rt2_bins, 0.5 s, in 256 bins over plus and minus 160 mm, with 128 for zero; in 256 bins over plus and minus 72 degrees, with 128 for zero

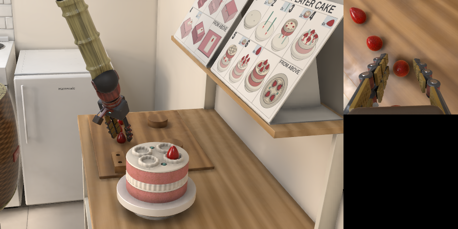R 506 259 926, 17 45 -87, 83 -55 -12, 48. Base. Camera 551 -1205 1611, 8 92 -38, 100 -7 4

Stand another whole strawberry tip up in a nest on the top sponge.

0 128 128 127 128 128 128 202 128 128 128
